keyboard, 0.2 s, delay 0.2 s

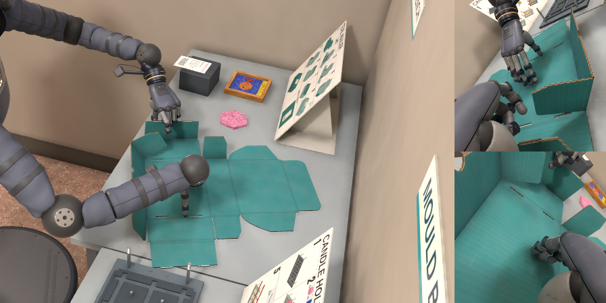R 4 1063 1132, 3 100 3, -4 -3 100, 96, tips 15 -12 122, 21 105 124, 4 106 126, -13 107 122, -28 104 102. L -82 1010 1352, 11 97 -19, -46 22 86, 34, tips 18 -13 110, 15 -81 112, 6 -44 74, -10 -41 66, -21 -39 59. Base. Camera 1838, 7 62 78, 99 -11 0

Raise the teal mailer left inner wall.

R> middle -1 1 -1 L> w1 x1
